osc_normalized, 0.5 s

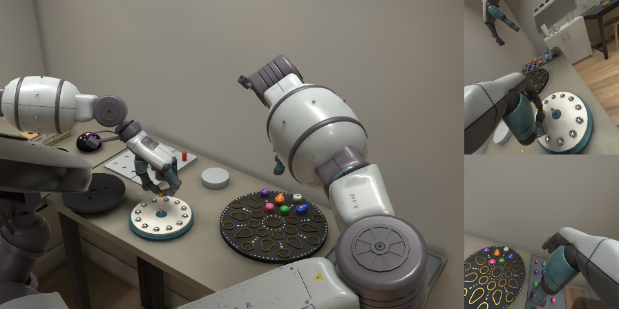R 791 27 279, 0 0 -100, 100 0 0, 119, tips 21 -14 152, 30 130 154, 6 130 155. L 604 337 71, 8 -13 -99, -50 85 -16, 2, tips 24 -42 133, 27 -72 136, 9 -55 79. Camera 20 -719 962, 51 67 -54, 80 -60 2

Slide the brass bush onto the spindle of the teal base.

[0.000, 0.000, 0.000, 0.000, 0.000, 0.000, -1.00, 0.000, 0.000, 0.000, 0.000, 0.000, 0.000, 0.000, 0.000, 0.000, -0.010, -0.052, -0.027, 0.000, 0.000, 0.000, 1.00, 0.000, 0.000, 0.000, 0.000, 0.000, 0.000, 0.000, 0.000, 0.000]
